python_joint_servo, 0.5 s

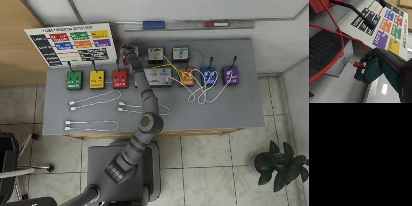R joints 46 66 62 75 136 -10 96, 723 -50 132, 77 -32 -55, 36 93 -3, 3, tips 13 28 90, 16 48 93, 5 38 52. Torso joints 472. Base. Camera 117 -148 1280, 23 -3 -97, -4 -100 2
arm.servo_j([0.807, 1.149, 1.091, 1.306, 2.366, -0.181, 1.667])
arm.gripper.move(0.003)
arm.move_thumb(0.013, 0.028, 0.090)
arm.move_index(0.016, 0.048, 0.093)
arm.move_middle(0.005, 0.038, 0.052)
torso.move(0.472)
base.move(0.000, 0.000, 0.000)

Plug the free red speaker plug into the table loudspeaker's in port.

arm.servo_j([0.902, 1.179, 1.104, 1.449, 2.325, 0.042, 1.638])
arm.gripper.move(0.000)
arm.move_thumb(0.017, 0.045, 0.081)
arm.move_index(0.019, 0.031, 0.081)
